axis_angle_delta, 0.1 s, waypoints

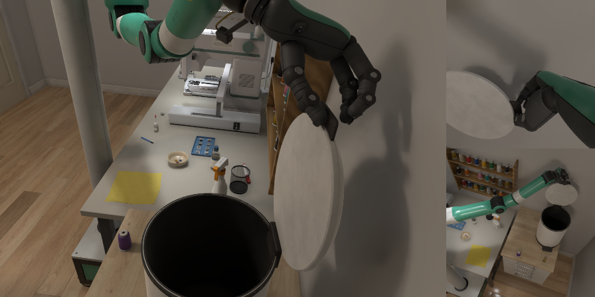R 646 -736 615, 28 -71 -64, 95 30 8, 25, tips 21 35 153, 30 80 155, 6 80 155. Camera 517 -1128 793, -4 83 -56, 99 10 7

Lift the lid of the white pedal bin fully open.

position: 0.0 0.0 -0.1; rotation: 0.53 -0.80 0.29 0.1; gripper: 2.2; thumb: -0.1 0.2 0.0; index: 0.0 0.0 0.0; middle: 0.0 0.0 0.0
